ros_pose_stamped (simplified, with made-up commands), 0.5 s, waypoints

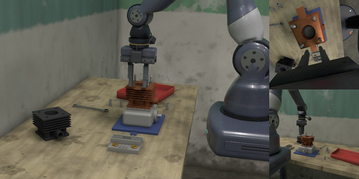R 412 -48 925, 0 0 -100, -100 3 0, 36. Base. Camera 203 1101 1238, 18 -94 -27, -98 -20 3
pose: {position: {x: 0.4122, y: -0.0480, z: 0.9255}, orientation: {x: -0.696, y: 0.718, z: -0.001, w: 0.003}}
gripper: {position: 0.0355}
base: {forward: 0.0000, left: 0.0000, turn_left: 0.000}

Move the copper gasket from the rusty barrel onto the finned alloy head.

pose: {position: {x: 0.4123, y: -0.0484, z: 0.9101}, orientation: {x: -0.695, y: 0.719, z: -0.003, w: 0.003}}
base: {forward: -0.0001, left: 0.0000, turn_left: 0.000}
